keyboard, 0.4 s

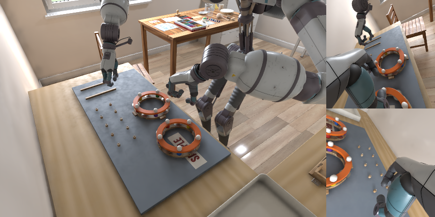R -267 548 858, -1 100 -2, -17 -2 -98, 13, tips 24 35 133, 26 82 135, 9 54 93. L 69 491 636, -3 100 2, 80 3 -59, 25, tips 24 -26 133, 25 -89 135, 9 -54 93. Base. Camera 1428, -1 64 76, 100 1 0

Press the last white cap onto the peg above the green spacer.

L> d8 s16 q1 x1
